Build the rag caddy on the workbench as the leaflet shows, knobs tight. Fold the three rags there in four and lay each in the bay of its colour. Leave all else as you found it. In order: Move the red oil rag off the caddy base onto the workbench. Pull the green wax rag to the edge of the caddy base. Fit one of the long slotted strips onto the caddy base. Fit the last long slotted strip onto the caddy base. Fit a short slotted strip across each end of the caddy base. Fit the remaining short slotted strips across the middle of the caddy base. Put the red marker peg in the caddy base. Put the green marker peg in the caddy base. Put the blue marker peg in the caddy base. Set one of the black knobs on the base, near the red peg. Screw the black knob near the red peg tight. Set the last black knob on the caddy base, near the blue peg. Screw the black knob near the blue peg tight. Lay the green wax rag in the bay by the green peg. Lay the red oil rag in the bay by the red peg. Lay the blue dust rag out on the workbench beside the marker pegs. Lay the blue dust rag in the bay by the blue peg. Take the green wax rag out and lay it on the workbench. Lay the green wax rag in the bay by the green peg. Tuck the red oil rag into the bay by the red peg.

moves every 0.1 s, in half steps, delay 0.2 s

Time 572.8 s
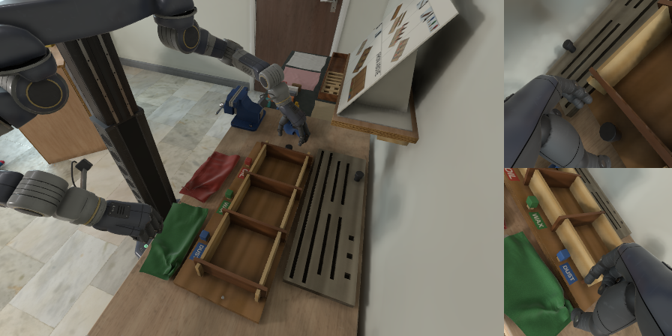C548 R437639324505600501598495517023t515521624i515573626m506543574r490541566l478539559e332586319 L538655433499600500414499552071t515496624i523410626m506409626r490460566l479461559e476610514

L497508500501494499500t500496500i500506500m500505500
L499510499501494499500t500496500i500503500m500505500
L499512499500492500500t500496500i500503500m500505500
L499520501t500496500i500504500m500505500
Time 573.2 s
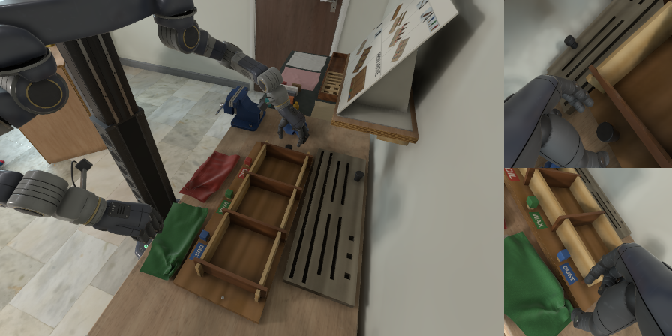C548 R437639324505600501598495517023t515521624i515573626m506543574r490541566l478539559e332586319 L538657433500600500412500548059t515491624i523417626m506416626r490460566l479461559e475612513

L499526501500494500500t500496500m500505500
L499528501t500496500i500505500m500504500
L497528500500496500500t500496500m500503500e494510495
L499524501m500503500
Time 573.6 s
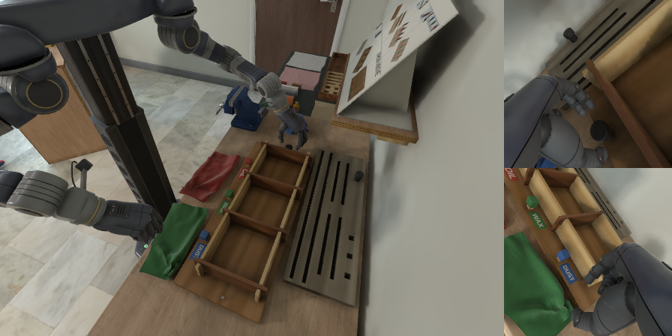C548 R437639324505600501598495517023t515521624i515573626m506543574r490541566l478539559e332586319 L538662433499600500410499544050t515487624i523420626m506422626r490460566l479461559e474615512

L499516501t501491499i500505499m500505499r500500498l500500499
L499508501t500499500i500501500m500500499r500500501l500500501
Lm500498500r500500501l500500501
hold
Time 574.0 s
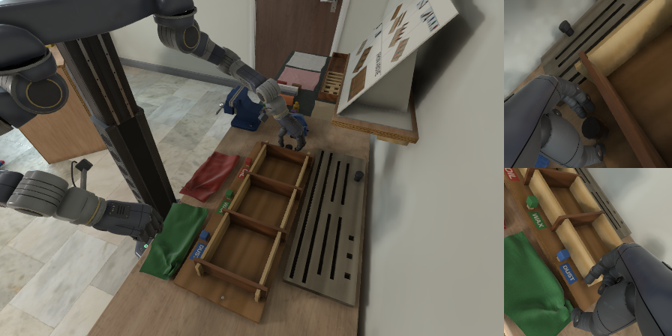C548 R437639324505600501598495517023t515521624i515573626m506543574r490541566l478539559e332586319 L538667433499600500410499543038t515480624i523426625m506426625r490460565l478461559e473617511

hold
Lt500497500i500504500m500503500
Lt500495500i500506500m500505500
Lt500495500m500505500
Lt500499500i500502500m500501500
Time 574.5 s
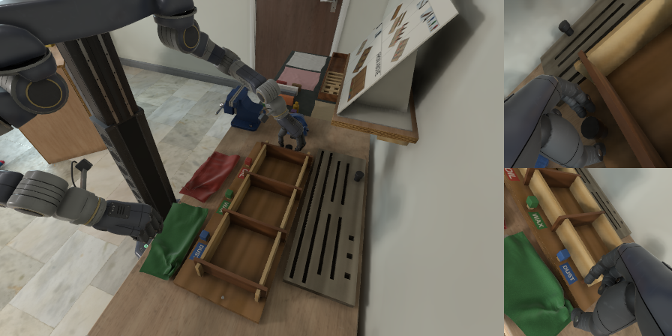C548 R437639324505600501598495517023t515521624i515573626m506543574r490541566l478539559e332586319 L538667433499600500410499543038t515480624i523428626m506427625r490460566l478461560e473617511

Lt500494499i500505499m500503499r500500499l501500499
Lt500498500i500501500m500502500r500499500l501500500
Lt500496499i500503499m500503499r500500499l500500499
Lt501488497i500506498m500505498r500500498l500500498
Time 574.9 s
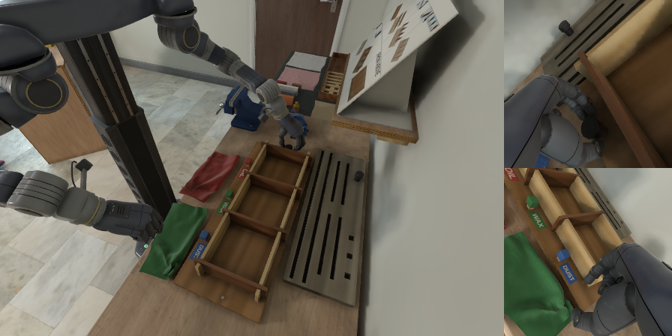C548 R437639324505600501598495517023t515521624i515573626m506543574r490541566l478539559e332586319 L538667433499600500410499543029t515476624i523432625m506430625r490460566l479461560e473617511

Lt502479494i499511497m500509497r500500497
Lt502475492i499512497m500510497r500500497l501499497
L500498500499498499500r500500497
Lt503475491i498513496m499509497r500500497l501499498
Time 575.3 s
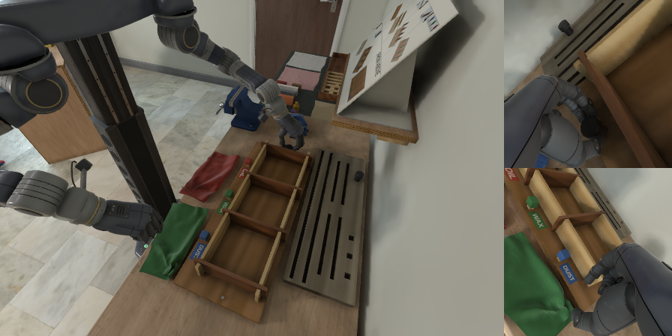C548 R437639324505600501598495517023t515521624i515573626m506543574r490541566l478539559e332586319 L538667433499600500410499543022t515472623i524435625m506435623r490460563l479461557e473617511

L500498500500500500500t503474491m499509497r500500497l500500498
Ll500500498
Li498513496r500499497l500500498
hold
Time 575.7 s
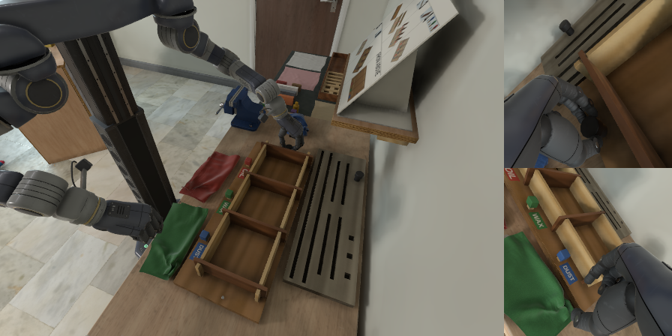C548 R437639324505600501598495517023t515521624i515573626m506543574r490541566l478539559e332586319 L538667433499600500409499542021t515472624i524436625m506436624r490460560l479460554e473617511

L501498501500504500500r500499498l500499498
L501498501500508500500
L500498500499508499500
L500498500499508499500r499499499l500499499
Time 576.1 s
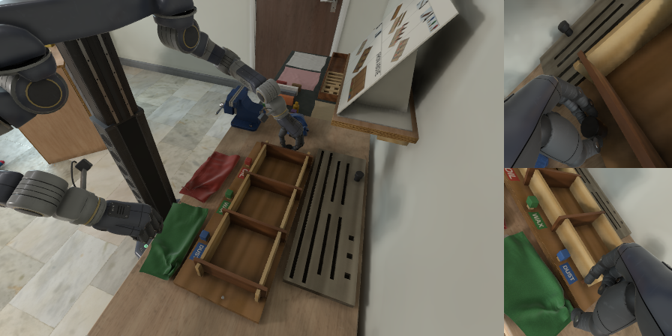C548 R437639324505600501598495517023t515521624i515573626m506543574r490541566l478539559e332586319 L538667433499600500411499545021t515473624i524436625m506436624r490459557l478459552e473616511

L500498500500510500500
L500498500500510500500
L500500500500510500500
L500498500500510500500
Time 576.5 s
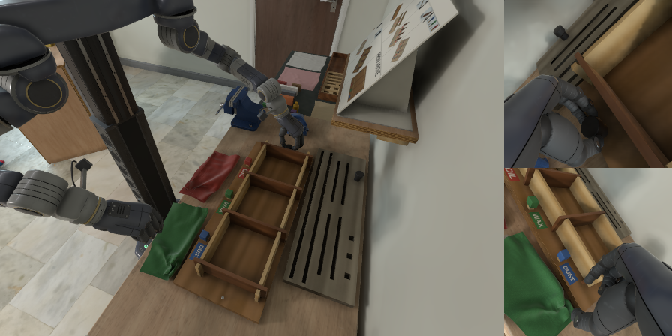C548 R437639324505600501598495517023t515521624i515573626m506543574r490541566l478539559e332586319 L538667433499600500414499550021t517473624i524436625m506437623r490458556l478458551e474614512

L500498500501510499500
L500500500500510497500t499474491r500499499
L500500500499510499500
L500498500500510500500
